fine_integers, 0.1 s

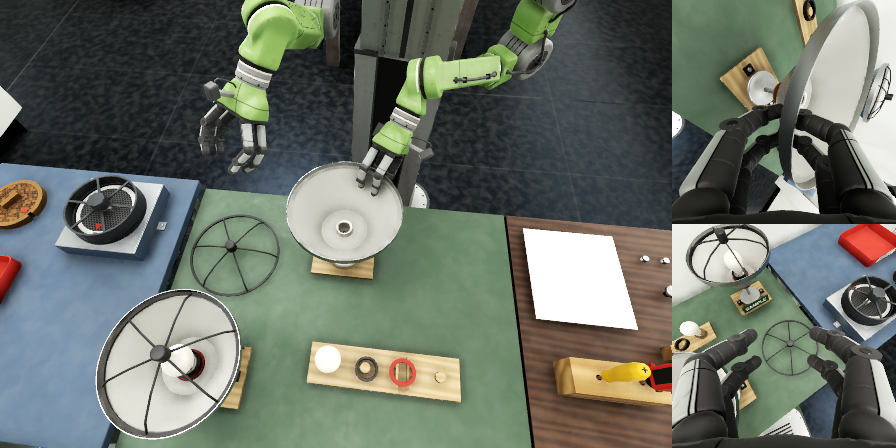R 478 -245 340, 62 -25 -74, -38 -93 0, 57, tips 18 -37 146, 18 36 147, -18 36 147, -18 -36 147. L 373 23 206, 66 -25 -71, 66 -28 70, 0, tips 18 6 145, 18 -6 145, -18 -5 145, -18 6 146. Base. Camera 845 98 890, -46 -16 -88, -29 96 -2
47844,-24492,34042,27624,-5425,10583,5734,1842,-3696,14623,1842,3638,14663,-1842,3637,14663,-1842,-3636,14663,37287,2280,20554,20329,13617,5850,0,1812,557,14514,1842,-586,14529,-1842,-517,14480,-1842,634,14576,0,0,0

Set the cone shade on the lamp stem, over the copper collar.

47824,-24496,34051,27624,-5425,10582,5798,1842,-3782,14645,1842,3671,14667,-1842,3672,14667,-1842,-3671,14667,37234,2267,20070,20288,13586,5881,50,1879,-3220,11256,1842,4413,9330,-1842,4387,9579,-1842,-4462,9079,7,-9,1
